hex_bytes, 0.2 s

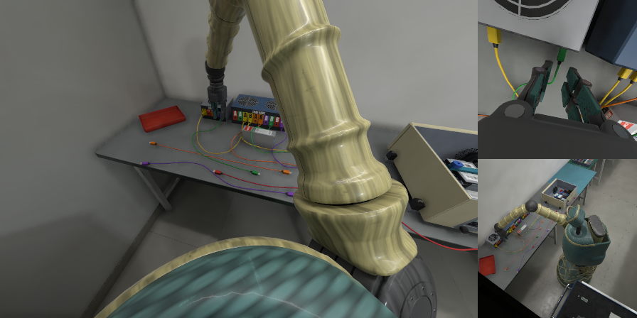R -103 451 754, -1 100 -1, 95 1 -31, 29. Base. Head -27 46. Camera 527, 0 72 69, 100 0 0

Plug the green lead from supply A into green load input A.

64D90578F7EC8099DABEB800800800800800
